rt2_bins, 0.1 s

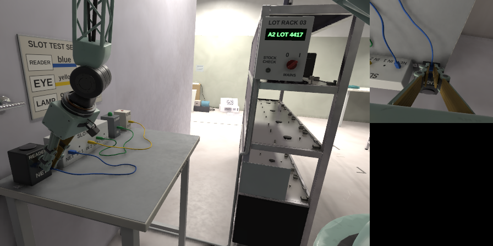R 818 -315 78, 56 1 -83, 0 100 1, 14. Base. Camera 234 176 418, 24 -93 -29, -96 -27 4

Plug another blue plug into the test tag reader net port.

0 131 128 128 128 128 128 255 128 128 128
